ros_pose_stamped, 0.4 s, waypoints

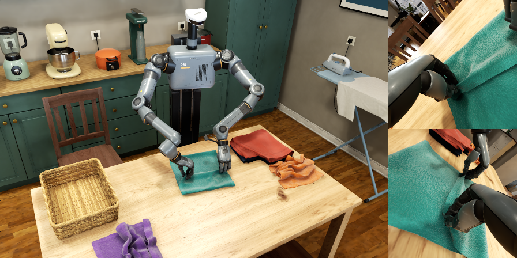R 607 -151 782, 0 -1 -100, 5 100 -1, 1, tips 17 35 124, 24 52 125, 6 54 127, -13 47 121. L 607 51 784, 1 0 -100, -100 0 -1, 0, tips 17 -44 122, 25 -58 122, 6 -53 127, -13 -51 121. Base. Camera 1930 -471 1915, -82 22 -53, 24 97 3
right_pose: {position: {x: 0.6073, y: -0.1512, z: 0.7816}, orientation: {x: 0.023, y: 1.000, z: -0.003, w: 0.001}}
right_gripper: {position: 0.0010}
right_thumb: {thumb_x: 0.0165, thumb_y: 0.0353, thumb_z: 0.1245}
right_index: {index_x: 0.0239, index_y: 0.0520, index_z: 0.1250}
right_middle: {middle_x: 0.0056, middle_y: 0.0536, middle_z: 0.1268}
right_ring: {ring_x: -0.0126, ring_y: 0.0473, ring_z: 0.1208}
left_pose: {position: {x: 0.6075, y: 0.0505, z: 0.7836}, orientation: {x: -0.705, y: 0.709, z: -0.004, w: 0.003}}
left_gripper: {position: 0.0000}
left_thumb: {thumb_x: 0.0173, thumb_y: -0.0439, thumb_z: 0.1224}
left_index: {index_x: 0.0246, index_y: -0.0584, index_z: 0.1223}
left_middle: {middle_x: 0.0056, middle_y: -0.0529, middle_z: 0.1268}
left_ring: {ring_x: -0.0129, ring_y: -0.0510, ring_z: 0.1213}
base: {forward: 0.0000, left: 0.0000, turn_left: 0.000}

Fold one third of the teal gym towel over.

right_pose: {position: {x: 0.6074, y: -0.1556, z: 0.7813}, orientation: {x: 0.022, y: 1.000, z: -0.003, w: 0.001}}
right_gripper: {position: 0.0149}
right_thumb: {thumb_x: 0.0170, thumb_y: 0.0264, thumb_z: 0.1229}
right_index: {index_x: 0.0254, index_y: 0.0688, index_z: 0.1255}
right_middle: {middle_x: 0.0056, middle_y: 0.0698, middle_z: 0.1257}
right_ring: {ring_x: -0.0152, ring_y: 0.0726, ring_z: 0.1229}
left_pose: {position: {x: 0.6069, y: 0.0508, z: 0.7822}, orientation: {x: -0.706, y: 0.709, z: -0.004, w: 0.002}}
left_gripper: {position: 0.0113}
left_thumb: {thumb_x: 0.0168, thumb_y: -0.0293, thumb_z: 0.1224}
left_index: {index_x: 0.0256, index_y: -0.0685, index_z: 0.1238}
left_middle: {middle_x: 0.0056, middle_y: -0.0665, middle_z: 0.1248}
left_ring: {ring_x: -0.0145, ring_y: -0.0671, ring_z: 0.1218}
base: {forward: 0.0001, left: 0.0000, turn_left: 0.000}
